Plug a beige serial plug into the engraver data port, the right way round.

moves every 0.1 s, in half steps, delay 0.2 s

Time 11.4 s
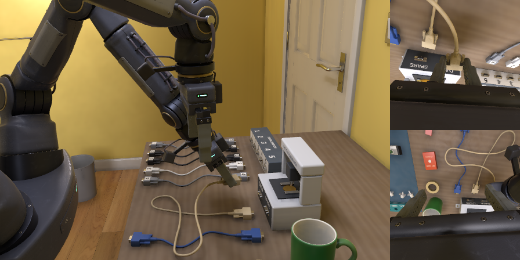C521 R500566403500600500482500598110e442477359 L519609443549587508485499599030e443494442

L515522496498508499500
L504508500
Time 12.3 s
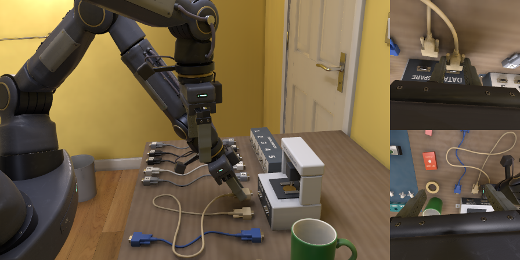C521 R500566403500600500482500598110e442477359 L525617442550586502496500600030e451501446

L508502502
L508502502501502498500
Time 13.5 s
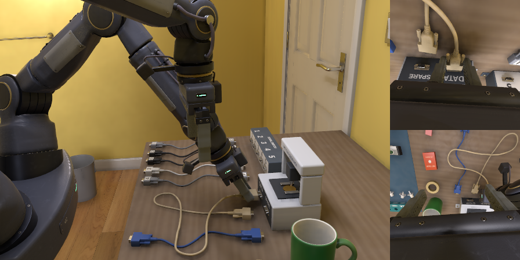C521 R499566403500600500482500598110e442477359 L530618442550587502498499600030e454504450

hold
L510496502
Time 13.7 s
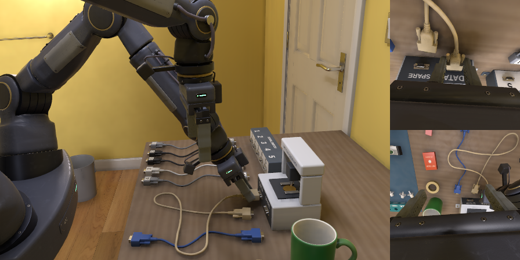C521 R500566403500600500482500598110e442477359 L530618442550587502498499600031e455504450

L506496501
L502496501499500497500
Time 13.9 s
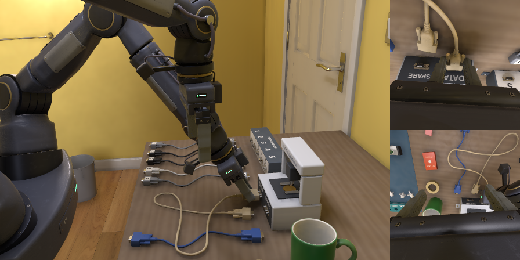C521 R500566403500600500482500598110e442477359 L530618442550587502498499600030e455504450

L497498501
hold
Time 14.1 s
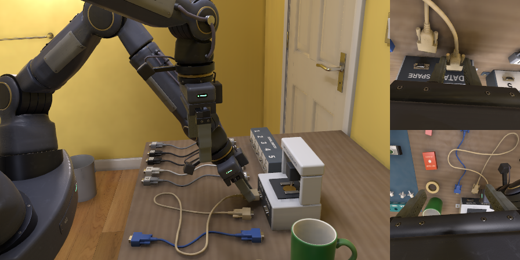C521 R500566403500600500482500598110e442477359 L530618442550586502498499600030e454504449

L497498501500502500500
hold
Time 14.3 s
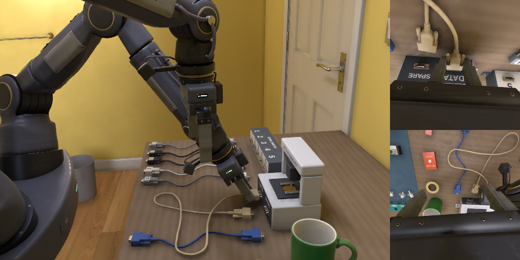C521 R500566403500600500482500598110e442477359 L530618442551586502498499600030e454504449

L497498501500500500500
hold
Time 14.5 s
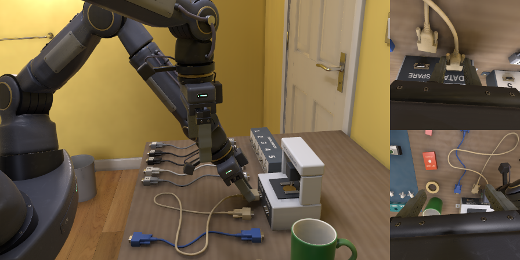C521 R500566403500600500482500598110e442477359 L530618442551586502498499600030e454504449

hold
L496498500
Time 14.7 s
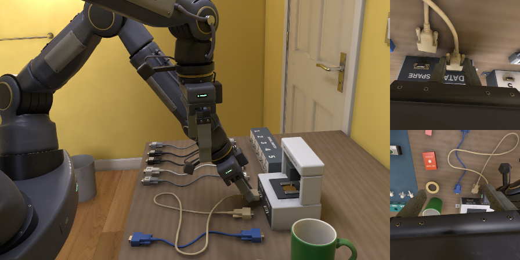C521 R500566403500600500482500598110e442477359 L530618442550586501498499600030e454504450

hold
hold
hold
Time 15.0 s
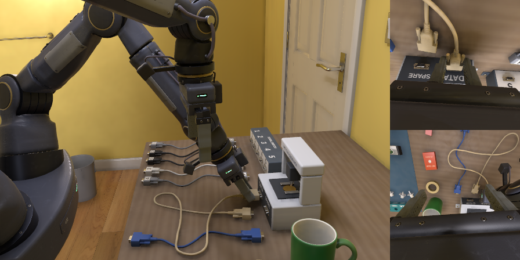C521 R500566403500600500482500598110e442477359 L530618442551586501498499600030e454504449

L497498501500500500511
hold
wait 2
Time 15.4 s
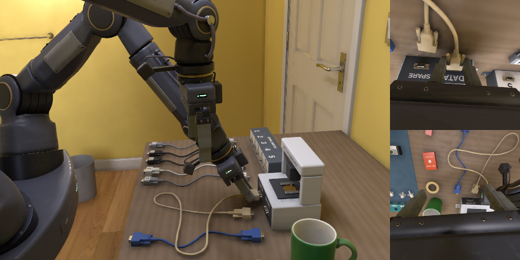C521 R500566403500600500482500598110e442477359 L530618442551586501498499600030e454504449

hold
hold
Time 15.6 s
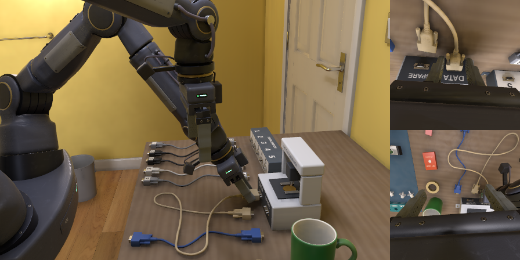C521 R500566403500600500482500598110e442477359 L530618442551586502498499600042e454504449

L497496501
L494492499
L489484499
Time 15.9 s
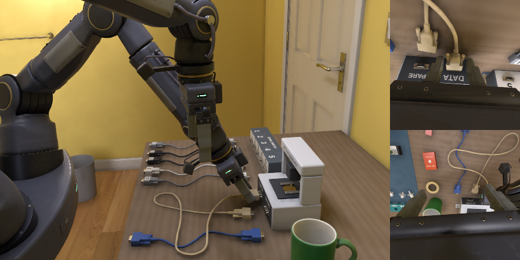C521 R500566403500600500482500598110e442477359 L530618442551586502498499600041e454504449

L480470500
L471454500
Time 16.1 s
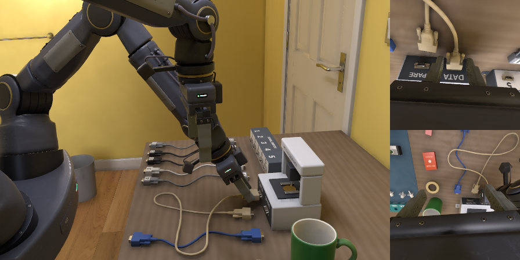C521 R500566403500600500482500598110e442477359 L529617442551586501498499600041e454503449

L461438499
L454430498
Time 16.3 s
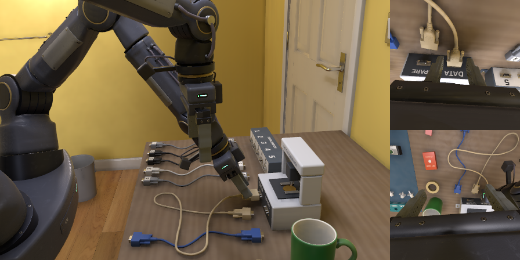C521 R500566403500600500482500598110e442477359 L527613442551586501498500600041e452501450

L454428498
L456432499
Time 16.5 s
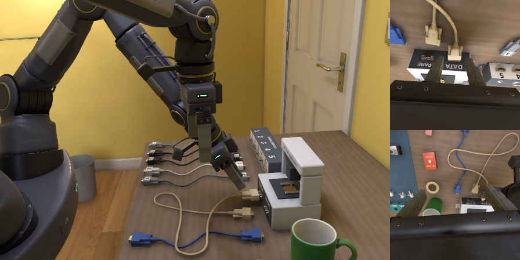C521 R500566403500600500482500598110e442477359 L523606442551586501498500600041e447495451

L465448499
L478468501e479480521
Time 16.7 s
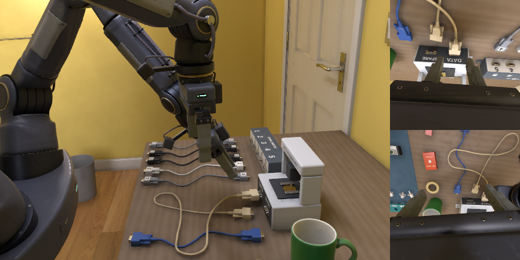C521 R500566403500600500482500598110e442477359 L518598442551586501498500600041e441489452

L489486499
hold
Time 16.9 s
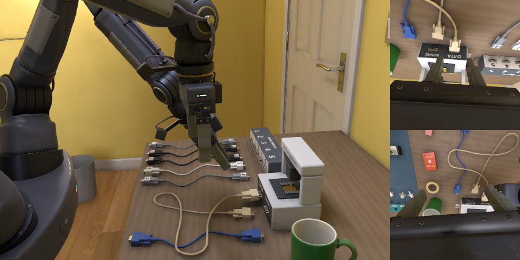C521 R500566403500600500482500598110e442477359 L515593441551586501498500600041e436484454

hold
L498498499
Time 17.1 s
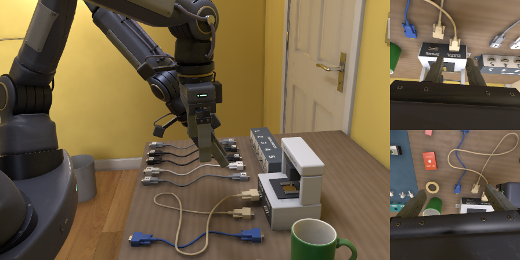C521 R500566403500600500482500598110e442477359 L514592442551586502498499600041e435483456

hold
hold
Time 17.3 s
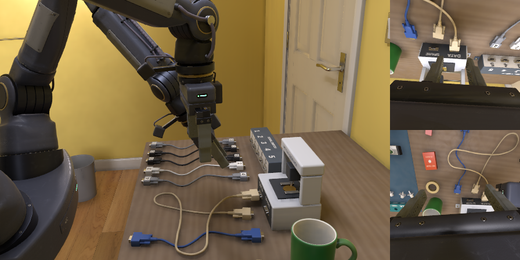C521 R500566403500600500482500598110e442477359 L514593441551586502498499600041e435483456

hold
hold
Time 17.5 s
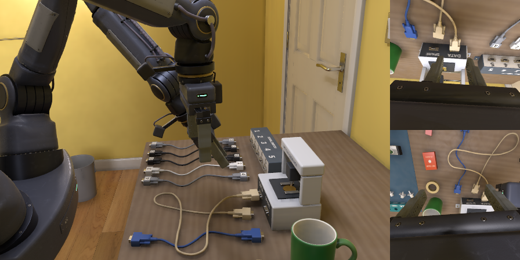C521 R500566403500600500482500598110e442477359 L514593441551586502498499600041e435483456

hold
hold
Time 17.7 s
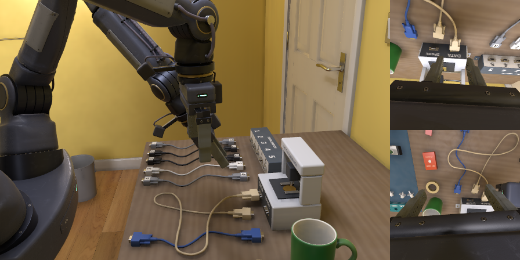C521 R500566403500600500482500598110e442477359 L514593441551586502498499600041e435483456

done
